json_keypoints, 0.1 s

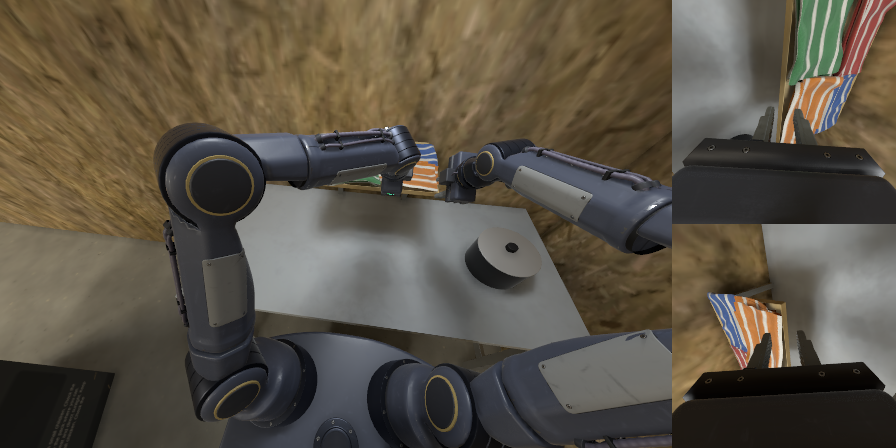R 545 -213 363, 56 12 -82, -82 0 -57, 36. L 548 -77 364, 57 -12 -82, 82 1 57, 27. Base. Head 8 52. Camera 48 9 791, 61 9 -79, 14 -99 0
{"right": {"points": [477.5, -227.6, 461.2, 567.8, -213.1, 378.8, 522.1, -213.0, 347.4]}, "left": {"points": [479.8, -63.3, 461.9, 567.2, -77.1, 377.4, 528.2, -77.4, 350.4]}, "base": [0.0, 0.0, 0.000], "head": [0.141, 0.907]}

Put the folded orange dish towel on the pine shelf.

{"right": {"points": [456.9, -232.4, 471.0, 549.6, -217.1, 390.0, 497.2, -217.4, 354.6]}, "left": {"points": [457.9, -44.4, 471.8, 551.2, -58.2, 391.1, 498.7, -58.6, 355.4]}, "base": [0.0, -0.2, 0.000], "head": [0.138, 0.907]}
